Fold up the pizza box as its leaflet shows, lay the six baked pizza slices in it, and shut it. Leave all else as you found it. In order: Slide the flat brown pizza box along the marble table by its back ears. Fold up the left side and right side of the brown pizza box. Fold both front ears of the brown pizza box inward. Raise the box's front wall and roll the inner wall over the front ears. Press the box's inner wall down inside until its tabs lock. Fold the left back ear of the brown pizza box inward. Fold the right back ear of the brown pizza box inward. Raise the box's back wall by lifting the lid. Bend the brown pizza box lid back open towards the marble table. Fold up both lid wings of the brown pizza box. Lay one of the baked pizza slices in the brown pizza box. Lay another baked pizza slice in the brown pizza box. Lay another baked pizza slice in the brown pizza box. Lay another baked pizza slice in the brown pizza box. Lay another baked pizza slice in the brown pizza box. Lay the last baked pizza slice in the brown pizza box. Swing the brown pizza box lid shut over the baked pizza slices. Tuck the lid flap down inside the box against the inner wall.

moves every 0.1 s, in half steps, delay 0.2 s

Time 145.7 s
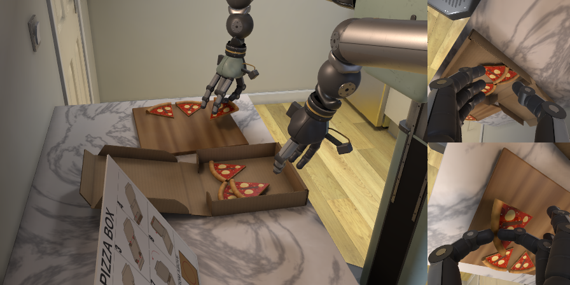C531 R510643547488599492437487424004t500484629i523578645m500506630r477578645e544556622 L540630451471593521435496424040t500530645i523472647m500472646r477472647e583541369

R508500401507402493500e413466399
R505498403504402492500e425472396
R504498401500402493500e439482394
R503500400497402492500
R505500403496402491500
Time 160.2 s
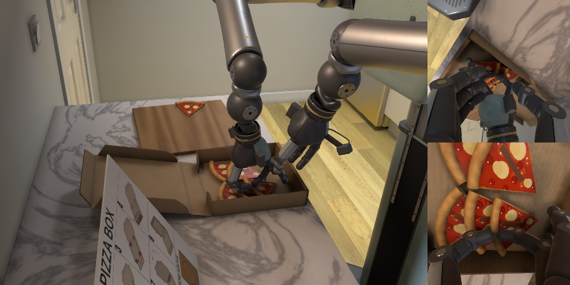C531 R525660466515599507588484546003t500484630i523578645m500505629r477578645e510554526 L540631451471593521435497424040t500530645i523472647m500472646r477472647e583541369

hold
R501498504
hold
R501500504
hold
hold
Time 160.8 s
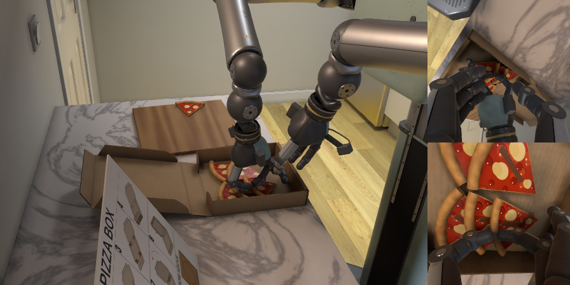C531 R525660466515599507588484545003t500484630i523578645m500505630r477577645e510554526 L540631451471593521435497424040t500530645i523472647m500472646r477472647e583541369

hold
R501500502t500504498m500497499
R501504502t500500499m500499500
Rt500499500m500501500
hold
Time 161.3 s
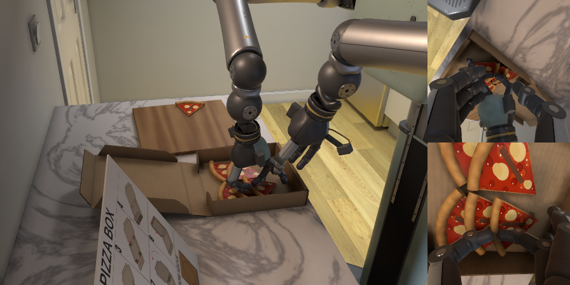C531 R525660466514599507588484545003t500484630i523578645m500505630r477577645e510554526 L540631451471593521435497424040t500530645i523472647m500472646r477472647e583541369

Rt500498500m500502500
Rm500502500
Rt500494500i500502499m500506500r500502499
R502494503t500493500i500512494m500512501r500512494
R502476503i500514492m500511501r500517491
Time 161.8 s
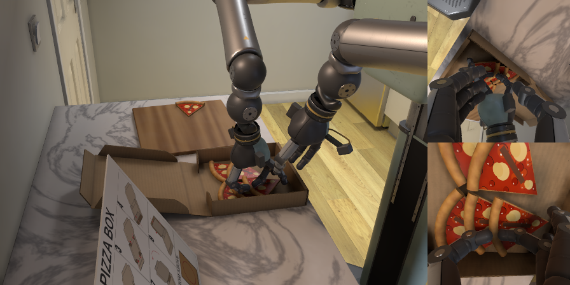C531 R525661466514599507588484545007t500482630i523578645m500506630r477577645e510554526 L540631451471593521435497424040t500530645i523472647m500472646r477472647e583541369

R501454504501502502500i500514492r500516490
R493438522499510503500t500499499i500513491m500504500r500512491
R490438546499520503500t500501500i500510492r500509493
R480460574501534504500t500502500r500506495e489474584
R471486594501544504500t500503500i500504497r500503497e492490599
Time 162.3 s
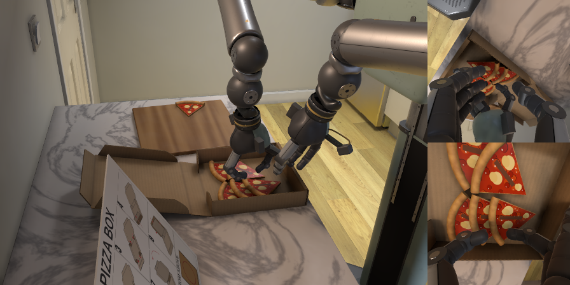C531 R524651469513599506590485541024t500476629i523598633m500518631r477597633e509549530 L540631451471593521435497424040t500530645i523472647m500472646r477472647e583541369

R470500602501550504500r500501499e495504614
R470502602499550506500r500504497e504508613
R469502600498548504500r500504496e514506614
R470502599499548503500r500502498
R470502599499550503500
